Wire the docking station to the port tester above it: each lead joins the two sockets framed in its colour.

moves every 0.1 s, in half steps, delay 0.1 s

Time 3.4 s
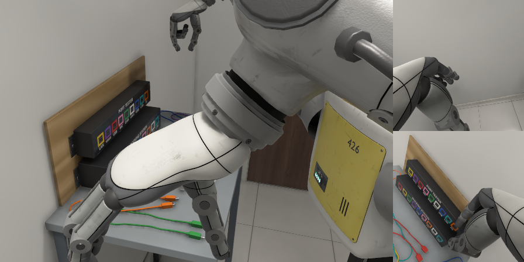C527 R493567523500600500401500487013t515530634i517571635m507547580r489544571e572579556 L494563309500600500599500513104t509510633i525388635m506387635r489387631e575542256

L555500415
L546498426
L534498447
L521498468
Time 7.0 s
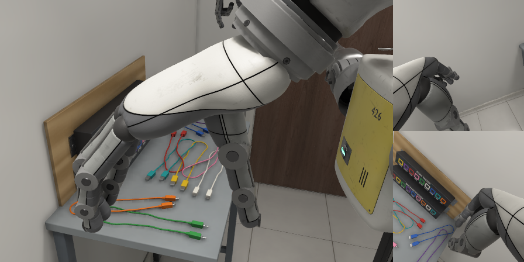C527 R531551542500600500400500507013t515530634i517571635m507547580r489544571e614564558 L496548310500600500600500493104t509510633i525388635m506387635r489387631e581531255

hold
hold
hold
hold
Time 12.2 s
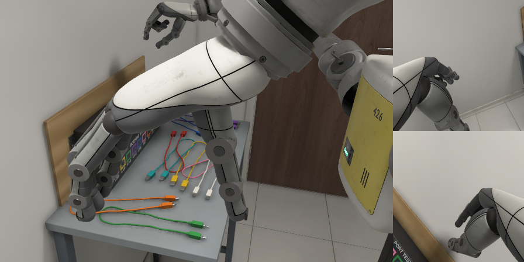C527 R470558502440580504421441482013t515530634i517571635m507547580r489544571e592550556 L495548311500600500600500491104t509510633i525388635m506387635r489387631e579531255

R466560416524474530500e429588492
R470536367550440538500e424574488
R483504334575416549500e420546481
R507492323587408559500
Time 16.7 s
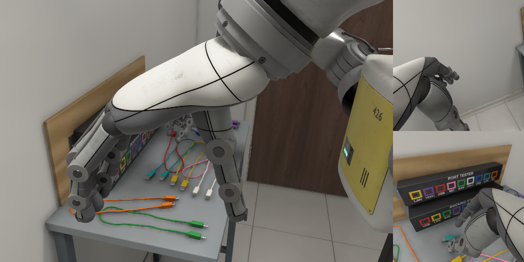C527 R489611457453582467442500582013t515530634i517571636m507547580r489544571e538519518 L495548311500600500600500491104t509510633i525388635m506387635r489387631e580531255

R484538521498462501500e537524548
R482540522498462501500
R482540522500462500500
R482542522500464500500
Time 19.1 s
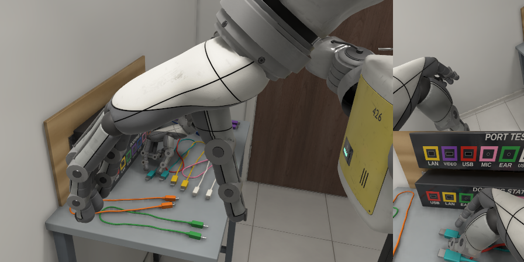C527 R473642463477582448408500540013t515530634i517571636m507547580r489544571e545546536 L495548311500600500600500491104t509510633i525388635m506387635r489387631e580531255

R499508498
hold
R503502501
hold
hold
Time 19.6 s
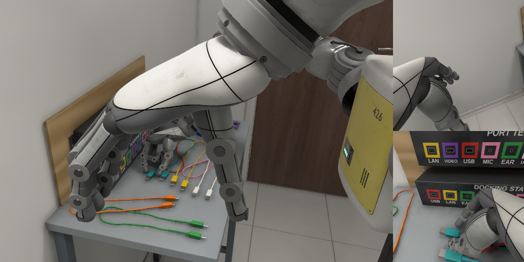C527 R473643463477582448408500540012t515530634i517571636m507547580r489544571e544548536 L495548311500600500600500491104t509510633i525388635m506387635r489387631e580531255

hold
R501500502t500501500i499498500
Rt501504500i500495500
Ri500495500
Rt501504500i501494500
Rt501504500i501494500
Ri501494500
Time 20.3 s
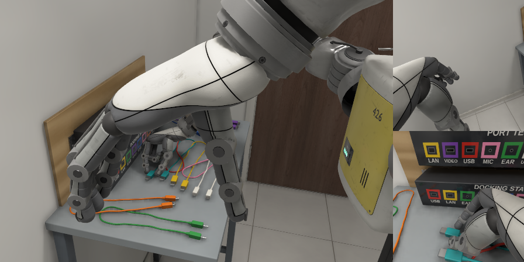C527 R473643463477582448408500540007t516533634i517566636m507547580r489544571e544548536 L495548311500600500600500491104t509510633i525388635m506387635r489387631e580531255

Rt500501500i500498500
Rt501511497i502489496m500500498r500500499
Rt502521492i503479490m500500496r500500497
R503500501t503528489i505473487
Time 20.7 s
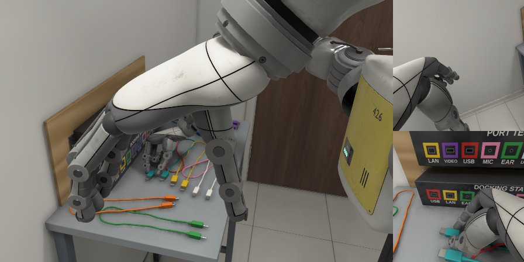C527 R473643463477582448408500540004t516534634i517563636m507547580r489544571e544548536 L495548311500600500600500491104t509510633i525388635m506387635r489387631e580531255

R503498501t502524491i504478490m500500497r500500497
R504494502t501516495i502486495m500500497r500500497
R503486505t501511496i501490496m500500497r500500497
R506474510t501511497i498489496m500500497r500501497
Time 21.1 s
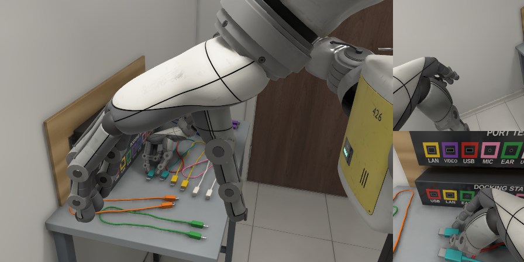C527 R473643463477582448408500540002t516536634i521562635m507547575r489544567e544548536 L495548311500600500600500491104t509510633i525388635m506387635r489387631e580531255

R508466514t501512497m500500497r500501497
R509468516t501512497m500500497r500501497
R507474512e514476504
R504486507m500500497r500501497e503484498
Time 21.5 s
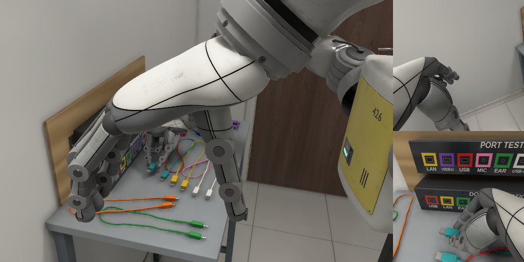C527 R474638465477582448408500540003t516535634i518562635m507547571r489545563e548543538 L495548311500600500600500491104t509510633i525388635m506387635r489387631e580531255

hold
hold
R503498501m500501499r500501499
hold
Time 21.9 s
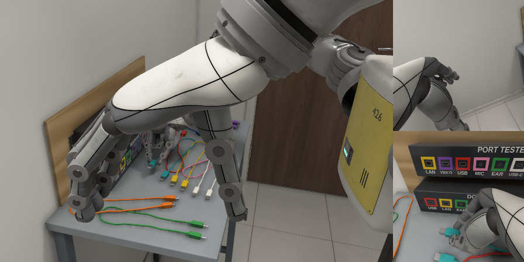C527 R474636466477582448408500540003t516535634i518562635m507547569r489546560e548541537 L495548311500600500600500491104t509510633i525388635m506387635r489387631e580531255

hold
R503496505500504500500
R503492510500508500500
R504482519500516500500
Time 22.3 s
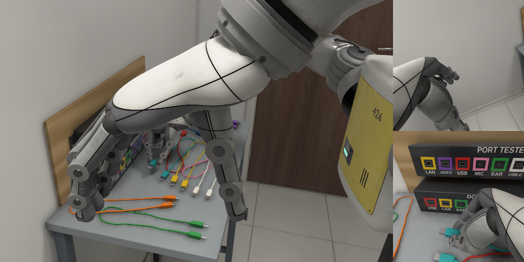C527 R474636466477582448409500541004t516535634i518562635m507548568r489547560e549541538 L495548311500600500600500491104t509510633i525388635m506387635r489387631e580531255

R505474525500524500500
R506468534500532500500
R507466540501536502500
R506466543501538502500t502515495i502486494
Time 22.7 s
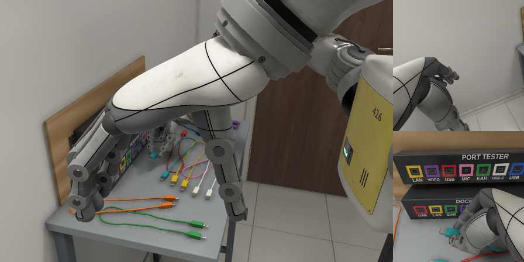C527 R474631472469582452416500555004t516535634i518562635m507548568r489547560e552540539 L495548311500600500600500491104t509510633i525388635m506387635r489387631e580531255

R505466545500540500500t502518494i502483493e507484500
R505468545500540500500t503520493i503481492e503482498
R505468545500540500500t503523491i504478491e502486496
R505472545500540500500t504525490i505476489e501490497
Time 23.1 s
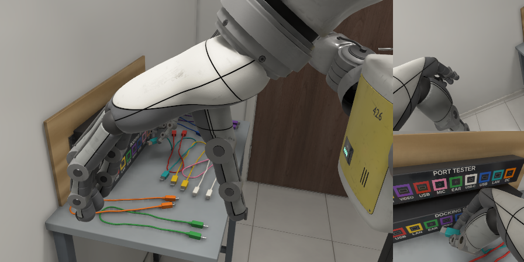C527 R475624481456582463435500576003t516536634i517562635m507548568r489547560e554537540 L495548311500600500600500491104t509510633i525388635m506387635r489387631e580531255

R505470548500540500500t504526489i504474488e500490496
R503472549503540501500t503525490e494492494
R503474549502540499500t503525490i505474488e493492492
R503476549500540500500t503525490e493492492
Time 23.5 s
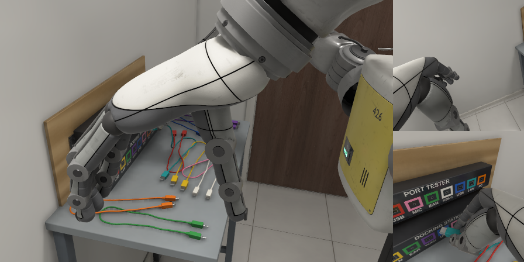C527 R475618492447582476458499591003t516536633i517562635m507548568r489547560e555534540 L495548311500600500600500491104t509510633i525388635m506387635r489387631e580531255

R503476549500540500500t504526490
R504480551502540499500t504526490
R504480551502538499500t504526490
R501482550502538499500t504526490
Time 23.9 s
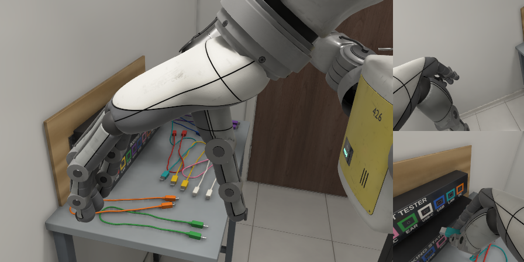C527 R475614502443582492486499599003t516536634i518562635m507548568r489547560e555533539 L495548311500600500600500491104t509510633i525388635m506387635r489387631e580531255

R501484550501540502500t504526490
R499488551501538502500t503523491i504477490
R498492549500536500500t503521492i504478491
R493496541502530499500t502518494i503481493m500501499
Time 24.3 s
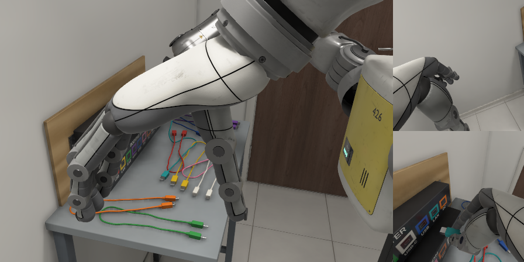C527 R475611513443582508513499599003t516536634i517562635m507548568r489547560e554533538 L495548311500600500600500491104t509510633i525388635m506387635r489387631e580531255

R488500532502522499500t502510497i500488496
R482502522i495488495
R480500514501504502500i501488496
R485500506
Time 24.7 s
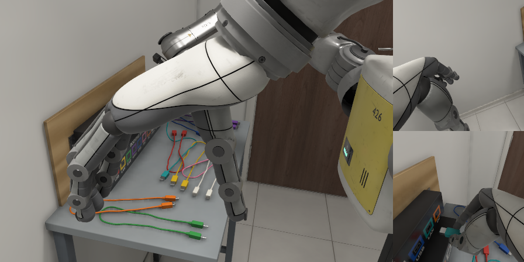C527 R473611521446582517528499596004t516535634i517562636m507549567r489547560e551534537 L495548311500600500600500491104t509510633i525388635m506387635r489387631e580531255

R492500502
R497498502500500500500
hold
hold
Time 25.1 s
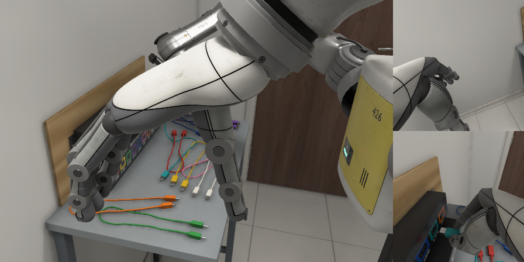C527 R470611522445582518529499596004t516535634i518563636m507549567r489547560e549535536 L495548311500600500600500491104t509510633i525388635m506387635r489387631e580531255

hold
R498498501
R496498500
R493500500
R492498502e487496489
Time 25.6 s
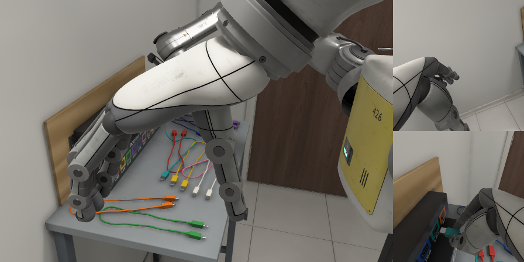C527 R469611522445582518529499596004t516535634i518563636m507549567r489547560e549535536 L495548311500600500600500491104t509510633i525388635m506387635r489387631e580531255

R490498503e491496492
R490498503
R493498504494500501500
R496496505492500502500
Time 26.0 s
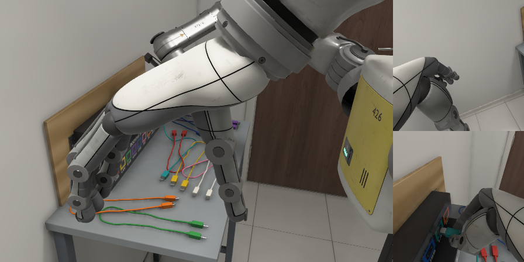C527 R467611522445582518529498596004t516535634i518563636m507549567r489547560e548534535 L495548311500600500600500491104t509510633i525388635m506387635r489387631e580531255

R497498502500500500500t503513496i501487495
R496500500512500497500t503516495i502484494
R495500499512500497500t504518494i503481492
Rt504521493i504479491
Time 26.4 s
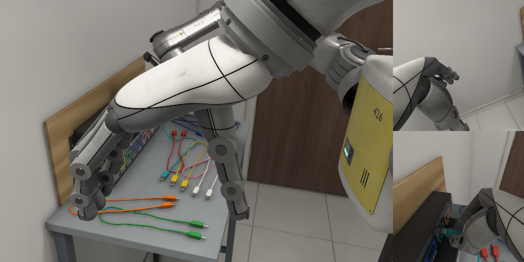C527 R466611522446582518529498596004t516536634i517562635m507549567r489547560e547535534 L495548311500600500600500491104t509510633i525388635m506387635r489387631e580531255

Rt504524491i504477489
Rt505526489i505475488
hold
Rt505526490i501475488
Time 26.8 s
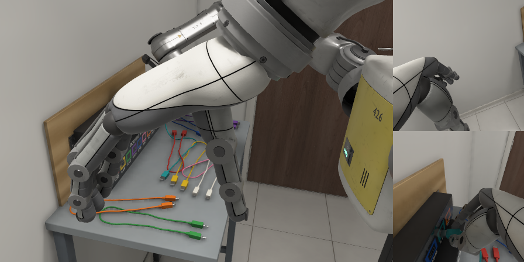C527 R466611522446582520529495596003t516536633i522561635m507549567r489547560e546535533 L495548311500600500600500491104t509510633i525388635m506387635r489387631e580531255

Ri504475488
Rt504523492i504478491
Rt504519493i503481492
Rt504515496i503485495
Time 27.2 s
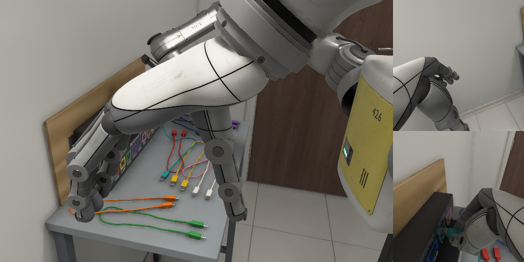C527 R466611522446582520529495596003t516536634i517562635m507549567r489547560e546535533 L495548311500600500600500491104t509510633i525388635m506387635r489387631e580531255

Rt504517494i503483493
R501498502498500501500i503482493
R500498504489500502500
R500498504488500503500t504517494
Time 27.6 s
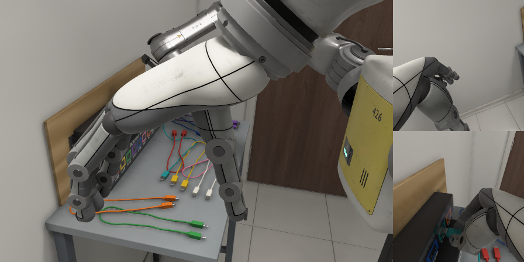C527 R466611522446582520529496596003t516536634i517563635m507549567r489547560e546535533 L495548311500600500600500491104t509510633i525388635m506387635r489387631e580531255

R498500501500500500500
R495500499512500497500
R491500501506500499500t504518494
R488500503497500502500t504522492i504477490
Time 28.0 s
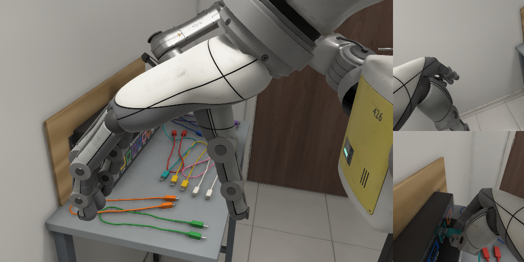C527 R465611522446582520529496596003t516536634i517562635m507549567r489547560e546535533 L495548311500600500600500491104t509510633i525388635m506387635r489387631e580531255

R489502504t505526489i506473487
R490502503t505530487i505469484
R490504503t506533484i504464480
R491504505t506538481i508463478
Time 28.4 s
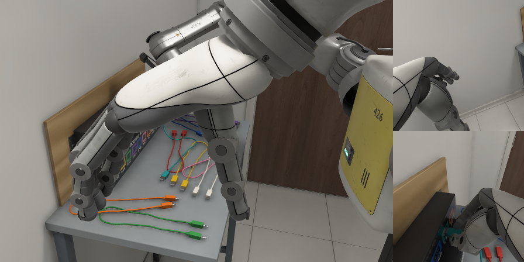C527 R464611523446582518529498596003t516537633i517562635m507549567r489547560e546535533 L495548311500600500600500491104t509510633i525388635m506387635r489387631e580531255

R491502508t506538481i508462478
R489500509t506537481
R488502507t506537481
R485504506t506537481
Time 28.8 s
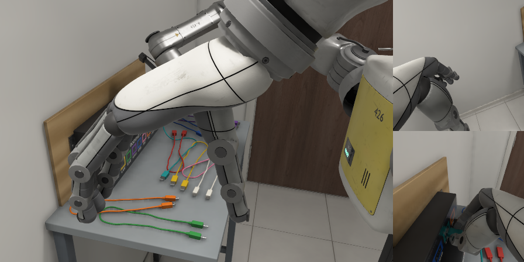C527 R463611523446582518529498596002t516537633i517562635m507549567r489547560e545535533 L495548311500600500600500491104t509510633i525388635m506387635r489387631e579531255

Rt506537481
Rt506537481
Rt504537481
Rt504537481
R495502503t505537481
R504500500t504537481
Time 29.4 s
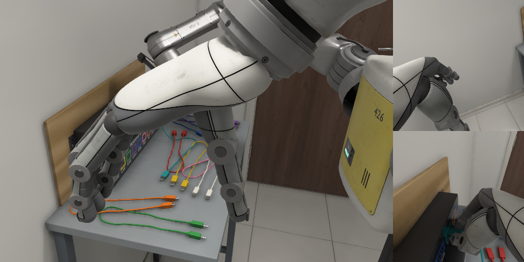C527 R462611523446582518529498596002t516537633i517562635m507549567r489547560e545536533 L495548311500600500600500491104t509510633i525388635m506387635r489387631e579531255

R511500498t504537481
Rt505537481i508461477
R508498498t505537481
R508498498t505537481
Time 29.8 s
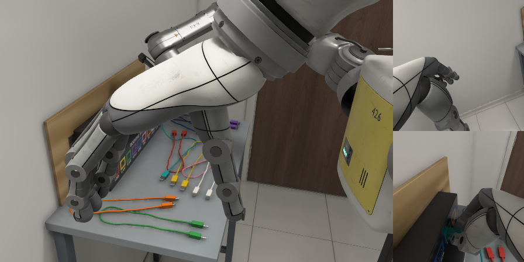C527 R463611523445582518529498596002t517538633i518563635m507549567r489547560e546535533 L494548311500600500600500491104t509510633i525388635m506387635r489387631e579531255

Rt505537481
R506500499t503525489i505473487
R503500501t501506498i501493498
R502498499t500499500i500501500
R508494498
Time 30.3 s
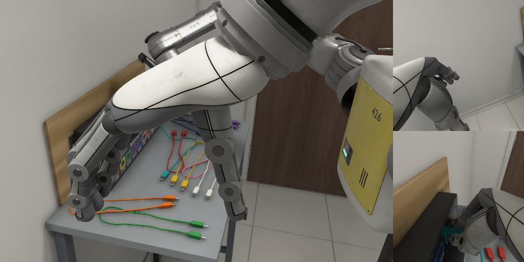C527 R463611523445582518529498596004t516536633i517563635m507549567r489547560e546535533 L495548311500600500600500491104t509510633i525388635m506387635r489387631e580531255

R516488495i500501500
R524478493t500499500
R529474490499504498500t500497500i500502500
R538476485499510498500t499494500i499506499m500500502r500498504
